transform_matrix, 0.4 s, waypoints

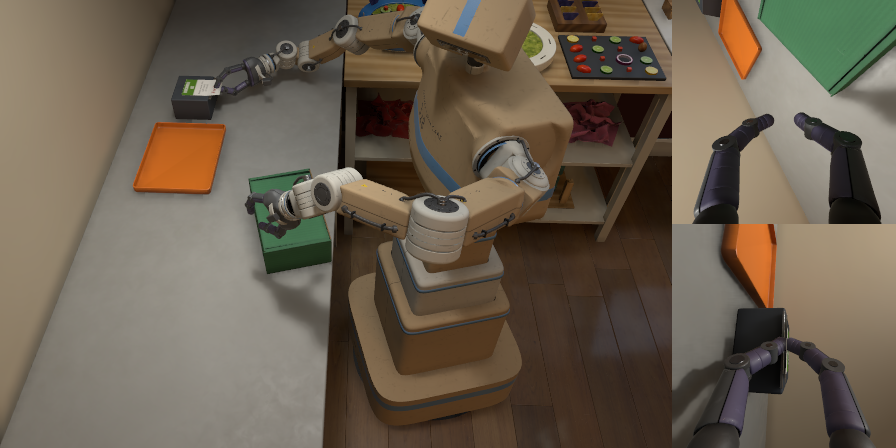R 567 -538 77, 93 36 -10, 12 -3 99, 0, tips 0 -4 146, 0 8 146. L 531 119 206, 44 -54 -72, -45 56 -69, 23, tips 0 20 146, 0 -20 147. Base. Camera 560 1029 1219, -14 -64 -76, -98 22 0
right matrix: -0.358 0.121 0.926 0.567 0.931 -0.032 0.364 -0.538 0.074 0.992 -0.101 0.077; gripper: 0.000; thumb: 0.000 -0.004 0.146; index: 0.000 0.008 0.146
left matrix: -0.777 -0.453 0.437 0.531 -0.629 0.561 -0.538 0.119 -0.002 -0.693 -0.721 0.206; gripper: 0.023; thumb: 0.000 0.020 0.146; index: 0.000 -0.020 0.147
base: 0.000 0.000 0.000

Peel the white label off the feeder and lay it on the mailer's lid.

right matrix: -0.358 0.122 0.926 0.567 0.931 -0.032 0.364 -0.539 0.074 0.992 -0.102 0.082; thumb: 0.000 0.012 0.137; index: 0.000 -0.014 0.135
left matrix: -0.777 -0.453 0.437 0.531 -0.629 0.561 -0.537 0.119 -0.002 -0.693 -0.721 0.206
